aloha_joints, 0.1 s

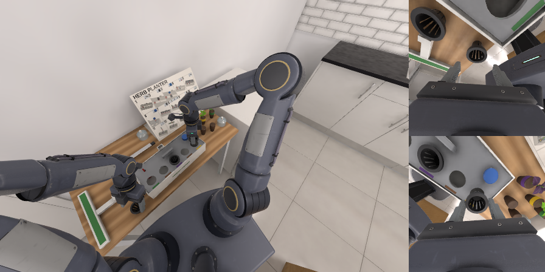R joints 13 25 24 110 -37 57 -29, 421 -196 137, 0 0 -100, 88 -47 0, 53. L joints -28 31 -9 127 -26 56 1, 268 166 88, -29 27 -92, -68 -73 0, 76. Torso joints 505. Base. Camera 36 -37 710, 51 -30 -81, -50 -86 0
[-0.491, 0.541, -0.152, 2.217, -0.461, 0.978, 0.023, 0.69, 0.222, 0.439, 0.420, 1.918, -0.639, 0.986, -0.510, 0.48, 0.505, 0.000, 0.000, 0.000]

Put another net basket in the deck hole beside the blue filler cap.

[-0.484, 0.574, -0.161, 2.224, -0.477, 0.936, 0.035, 0.69, 0.241, 0.487, 0.418, 1.941, -0.694, 0.928, -0.469, 0.39, 0.505, 0.000, 0.000, 0.000]
